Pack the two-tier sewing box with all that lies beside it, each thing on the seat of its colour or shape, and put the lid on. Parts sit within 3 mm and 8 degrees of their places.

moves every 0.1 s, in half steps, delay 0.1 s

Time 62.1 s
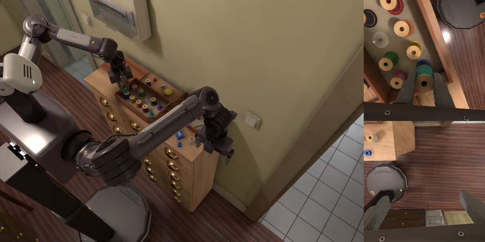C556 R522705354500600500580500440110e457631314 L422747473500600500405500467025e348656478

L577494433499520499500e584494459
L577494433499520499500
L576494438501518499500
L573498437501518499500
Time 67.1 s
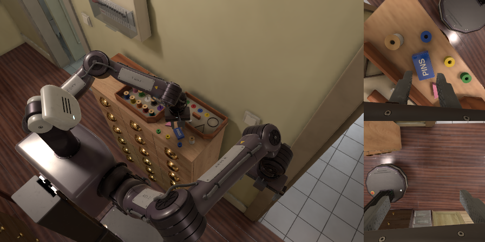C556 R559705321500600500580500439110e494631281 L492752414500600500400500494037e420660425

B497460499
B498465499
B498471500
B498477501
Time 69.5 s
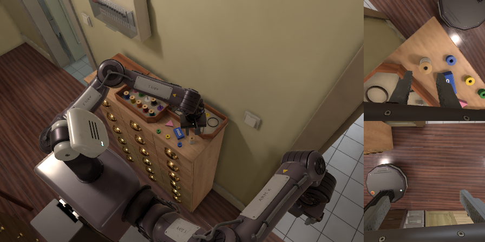C556 R578704304500600500580500439110e513631263 L506749405500600500400500494037e434657412

L499542499
L497526497
L496510498
hold
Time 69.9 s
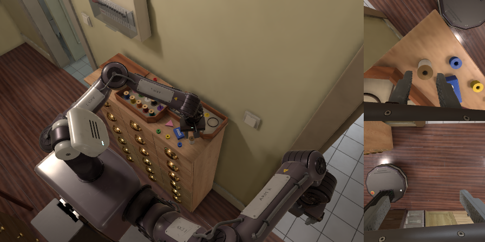C556 R578705304500600500580500439110e513631263 L506759405500600500400500494037e435662413

hold
hold
L497516500499500499500
L496534498
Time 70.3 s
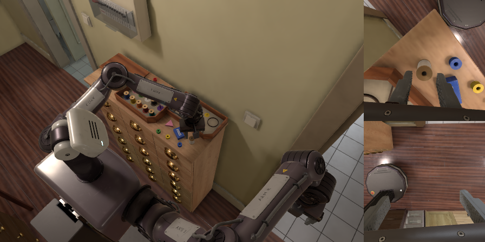C556 R578704304500600500580500439110e513631263 L506759406500600500400500494037e435662413

L496534498
L497526500
L496514498
L496504498
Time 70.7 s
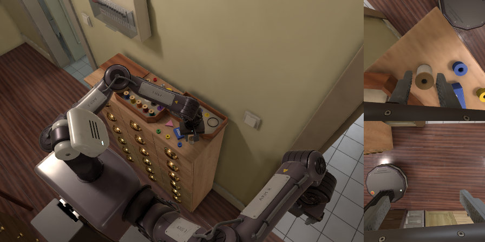C556 R578705304500600500580500439110e513631263 L506766405500600500400500494037e436667414

hold
L496498501500500500486
hold
L497498500
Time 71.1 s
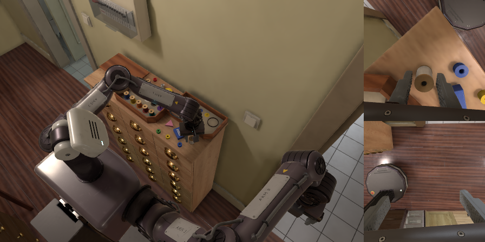C556 R578705304500600500580500439110e513631263 L506766405500600500400500494037e436667414

hold
hold
hold
L496496498500500500496
L494482500
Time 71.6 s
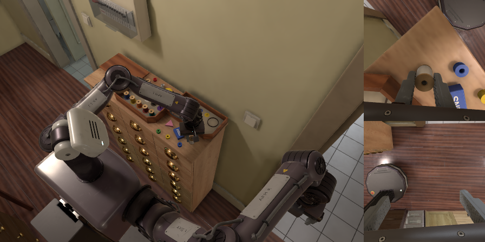C556 R578705304500600500580500439110e513631263 L506766405500600500400500494027e436667414

L490466507500498500500
L475458526500490500500
L456458547500482500500
L440462568500474500500
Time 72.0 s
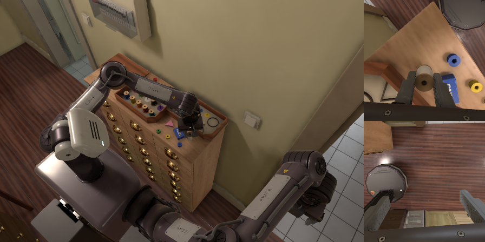C556 R578705304500600500580500439110e513631263 L501758411500600500401500487027e430662418

L428470578500470500500
L426474582500470500500
L428474581500470500500
L428474578500468500500
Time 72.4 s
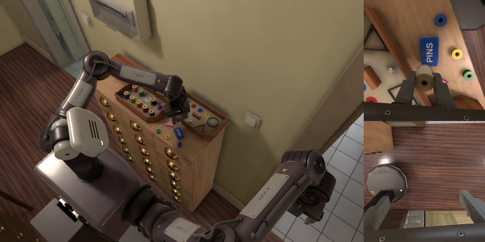C556 R578704304500600500580500439110e513631263 L486752429501600500407501464027e414659426

L429476577500468500500
L428480581500468500500
L426486582500470500500
L426492582501470501500
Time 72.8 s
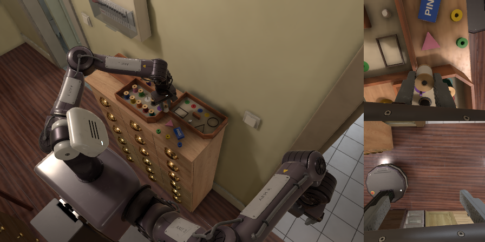C556 R578705304500600500580500439110e513631263 L472748445501600500416501445027e402658430

L426492582501468501500
L426492582500468500500
L428494581500470500500
L437504570500474500500
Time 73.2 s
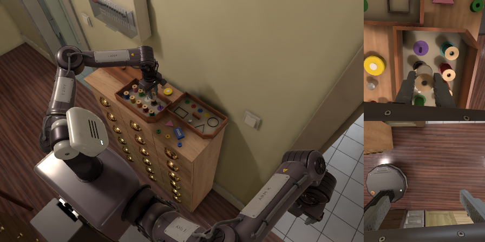C556 R578705304500600500580500439110e513631263 L457747464501600499432500427027e391659432

L447516555501478501500
L467524535501486501500
L485524516500492500500
L493514504
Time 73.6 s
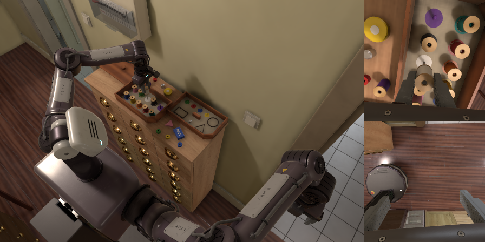C556 R578704304500600500580500439110e513631263 L447751475500600499444499417027e387663434

hold
hold
hold
hold
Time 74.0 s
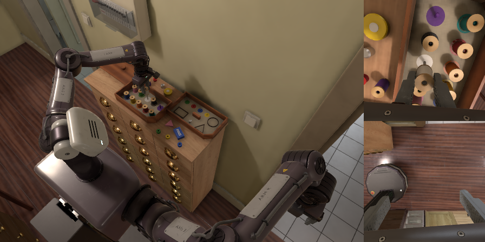C556 R578705304500600500580500439110e513631263 L447752475500600500444500417027e387663434

hold
L497518500
L496536498
L495538497
L496530498
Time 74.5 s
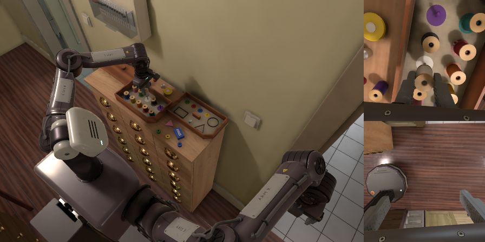C556 R578705304500600500580500439110e513631263 L447757475500600499444499417027e387666435

L496526498
L497522497
L497520497
L497516500500500500510
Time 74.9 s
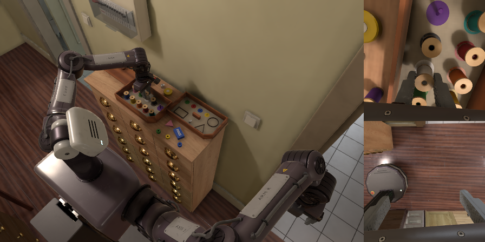C556 R578704304500600500580500439110e513631263 L447762475500600499444500417027e387668435

L497508500
hold
hold
hold
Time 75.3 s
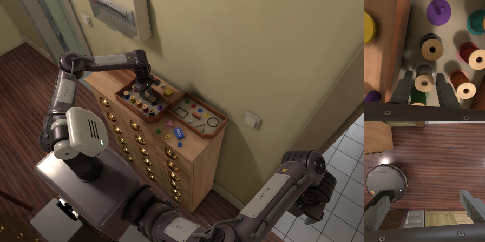C556 R578705304500600500580500439110e513631263 L447764475500600499444500417037e388669436

hold
L496484498
L499466496501502499500e503480495
L511452482501506499500
L523450463500510500510
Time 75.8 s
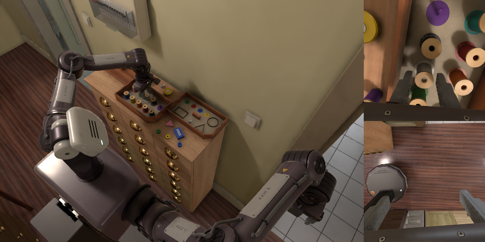C556 R578705304500600500580500439110e513631263 L447761474501600500443500418037e387667435

L540466440499516501500
L555484424500520500500
R499500499 L560492417500522500500
L561494415500524500500
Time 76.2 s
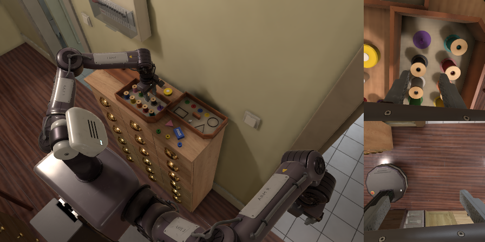C556 R578704304500600500580500439110e513631263 L456754462500600500434500425047e390662433

L560496414500524500500
L560496414500524500500
L558502415500524500500
L557510417499522499500e560498483
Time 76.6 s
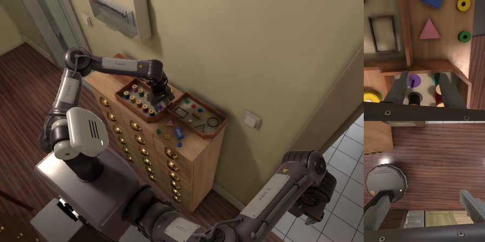C556 R578705304500600500580500439110e513631263 L470753443500600500421500438047e400661431

L558518418499522499500
L558522421500522500500
L548528430500520500500
L537532445499516499500
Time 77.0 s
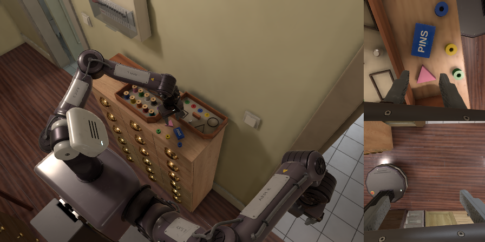C556 R578705304500600500580500439110e513631263 L484756425500600500412500453047e414661427

L522530467
L505524488501504499500
L497514497501502499500
hold
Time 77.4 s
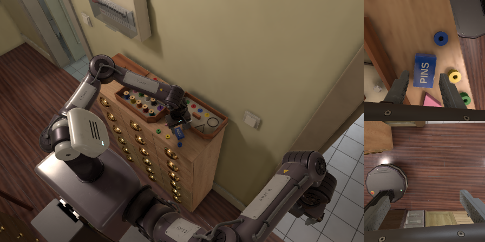C556 R578705304500600500580500439110e513631263 L490763417500600500408500460047e421665425

hold
hold
L497510500
L497524500
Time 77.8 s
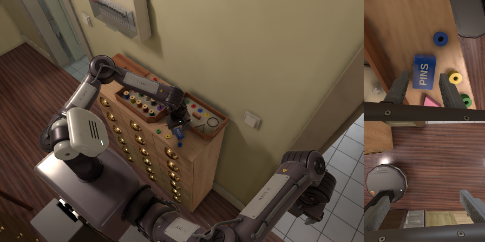C556 R578705304500600500580500439110e513631263 L490764417500600500408500460047e421666425

L497526500
L496520501
L494512500
hold
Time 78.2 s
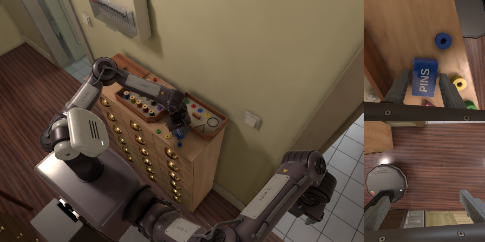C556 R578705304500600500580500439110e513631263 L490769417500600500408500460047e422668426

hold
L497498500500498500485
hold
hold
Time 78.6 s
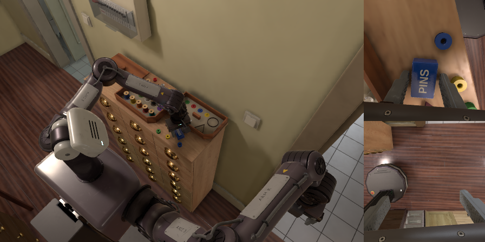C556 R578705304500600500580500439110e513631263 L490770417500600500409500459047e422668426

hold
hold
hold
L497496500
L497484500
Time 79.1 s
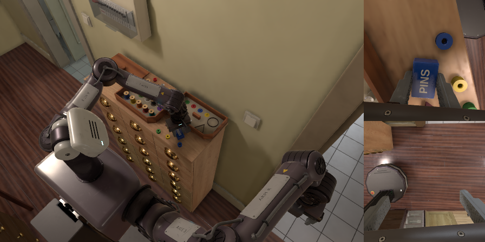C556 R578705304500600500580500439110e513631263 L490770417500600500409500459036e422668426

L497470500
L497448500
L497434505499498499500
L499438525496490498500
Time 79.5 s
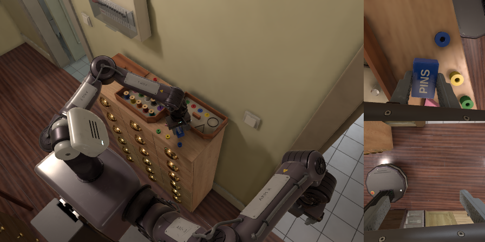C556 R578705304500600500580500439110e513631263 L490761418500600500409500459036e420663425

L499454547496482498500
L502472568496474498500
L504484580495470497500
L504490582493468495500
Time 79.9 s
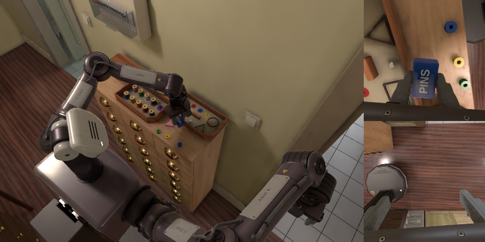C556 R578705304500600500580500439110e513631263 L491752429502600497416500445036e417662426

L504494580496468496500
L503508567499474496500
L501520552499480496500
L500524533497488497500
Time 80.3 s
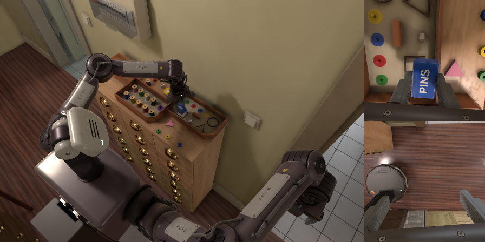C556 R578705304500600500580500439110e513631263 L493753444505600494429500430036e418665427

L499520514499494499500
L497512503
hold
hold
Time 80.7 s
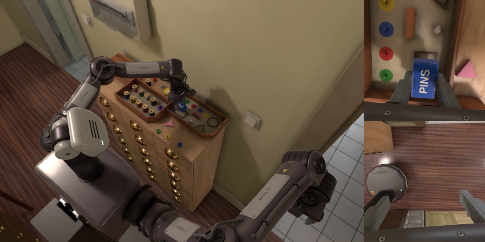C556 R578705304500600500580500439110e513631263 L493757449507600494434500425036e419669427

hold
hold
L496516498
L497532497
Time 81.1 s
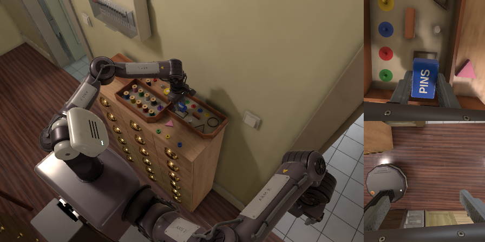C556 R578705304500600500580500439110e513631263 L493757449507600494433500425036e419669427

L497534497
L497524500
L496518498
L496512498
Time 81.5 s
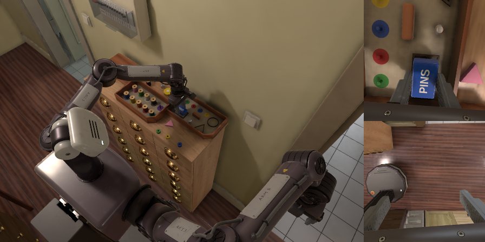C556 R578705304500600500580500439110e513631263 L493764449507600494434500425036e420672428

L494504500
L493500501
hold
L494502500500500500510
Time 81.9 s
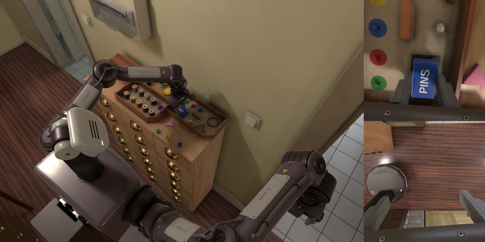C556 R578705304500600500580500439110e513631263 L493766449507600494433500425036e420673428

hold
hold
hold
hold
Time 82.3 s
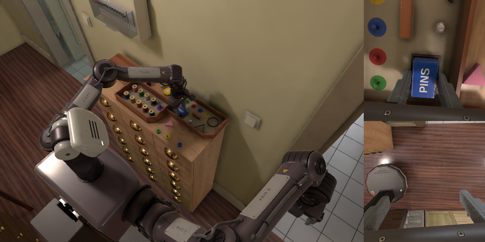C556 R578705304500600500580500439110e513631263 L493766449507600494433500425046e420673428

hold
hold
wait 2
L496482498
L496466498500496500500
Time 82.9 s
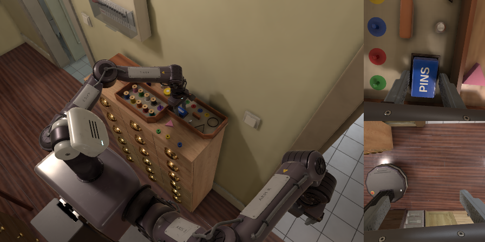C556 R578705304500600500580500439110e513631263 L493766449507600493433500425046e420673428

L492460494500484500500
L489466488501472501503
L486474488501466501500
L487482485501464501500
